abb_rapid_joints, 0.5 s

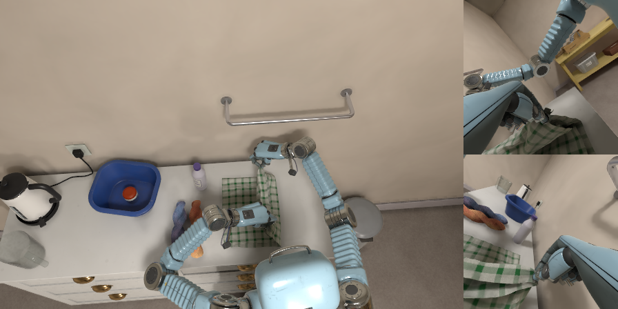R joints 69 25 -17 68 69 -79 -32, 656 16 979, -1 0 -100, 42 91 0, 0, tips 18 75 126, 19 90 127, 7 69 67, -10 64 58, -22 62 51. L joints 35 51 -16 130 91 -66 -19, 391 19 974, 3 -17 -98, -16 97 -18, 0, tips 18 -82 125, 18 -97 126, 6 -71 78, -9 -64 58, -22 -62 51. Torso joints 343. Camera -44 156 2232, 52 -2 -86, -7 -100 -2
T_ROB_R: MoveAbsJ [68.6,24.6,-17.5,67.9,69.3,-79.0,-32.0], vmax, fine, tool0;
T_ROB_R: g_MoveTo 0.0;
T_ROB_R: Set_thumb [18.3,74.7,126.1];
T_ROB_R: Set_index [18.6,90.1,126.7];
T_ROB_R: Set_middle [7.1,68.8,66.7];
T_ROB_R: Set_ring [-10.1,64.5,57.9];
T_ROB_R: Set_little [-22.1,62.4,50.7];
T_ROB_L: MoveAbsJ [35.3,51.4,-16.1,130.2,91.2,-66.2,-19.4], vmax, fine, tool0;
T_ROB_L: g_MoveTo 0.0;
T_ROB_L: Set_thumb [18.1,-82.1,125.4];
T_ROB_L: Set_index [17.5,-97.4,126.0];
T_ROB_L: Set_middle [6.5,-70.7,78.2];
T_ROB_L: Set_ring [-9.4,-64.1,57.9];
T_ROB_L: Set_little [-21.6,-62.4,50.9];
Set_torso [343.4];

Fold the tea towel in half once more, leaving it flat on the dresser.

T_ROB_R: MoveAbsJ [67.3,17.1,-21.9,63.6,63.1,-70.5,-30.6], vmax, fine, tool0;
T_ROB_R: Set_thumb [18.0,90.0,119.7];
T_ROB_R: Set_index [22.5,70.6,118.8];
T_ROB_R: Set_middle [7.1,69.1,66.4];
T_ROB_R: Set_ring [-10.4,64.9,57.8];
T_ROB_R: Set_little [-21.3,62.2,50.8];
T_ROB_L: MoveAbsJ [18.8,53.5,-8.4,125.6,97.9,-63.2,-38.3], vmax, fine, tool0;
T_ROB_L: Set_thumb [18.2,-96.9,119.3];
T_ROB_L: Set_index [20.2,-80.0,120.1];
T_ROB_L: Set_middle [7.3,-70.0,74.2];
T_ROB_L: Set_ring [-9.6,-64.1,58.7];
T_ROB_L: Set_little [-21.3,-62.2,51.1];
